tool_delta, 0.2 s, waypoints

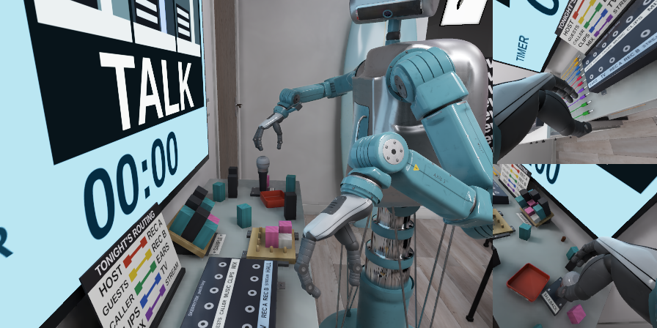R 90 276 1235, 6 97 -22, -97 0 -23, 58, tips 15 10 124, 21 83 125, 4 83 125. L 133 317 432, 10 94 -33, 96 0 28, 58, tips 15 -10 124, 21 -83 125, 4 -84 125. Base. Camera 482, 0 27 96, 100 1 0

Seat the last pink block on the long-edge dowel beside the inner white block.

R404484501491505533499t500500500i500500500m500500500 L500500500t500500500i500500500 B500500500
